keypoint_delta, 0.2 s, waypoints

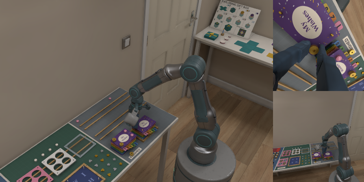R 42 1269 1302, -1 99 -13, -7 -13 -99, 22. Base. Camera 2148, 2 61 79, 100 -4 0

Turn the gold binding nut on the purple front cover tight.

R504501498499498493468500517 B500500500
